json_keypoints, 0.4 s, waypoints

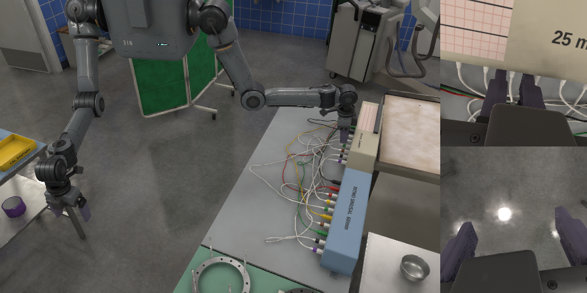R 585 -148 101, 0 0 -100, 0 -100 0, 94. L 2 778 78, 3 14 -99, 97 -24 0, 18. Base. Camera 1197 501 996, -75 -16 -65, -19 98 -3
{"right": {"points": [584.8, -148.3, 220.5, 584.8, -91.3, 100.5, 584.7, -205.3, 100.5]}, "left": {"points": [-1.9, 760.7, 196.5, 20.2, 773.3, 77.7, -16.9, 782.3, 77.9]}, "base": [0.0, 0.0, 0.000]}

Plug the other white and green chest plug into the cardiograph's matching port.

{"right": {"points": [584.8, -148.6, 220.6, 584.8, -91.6, 100.6, 584.8, -205.6, 100.6]}, "left": {"points": [-20.6, 682.6, 258.4, 20.7, 705.5, 142.6, -47.6, 722.0, 142.8]}, "base": [0.0, -0.1, 0.000]}
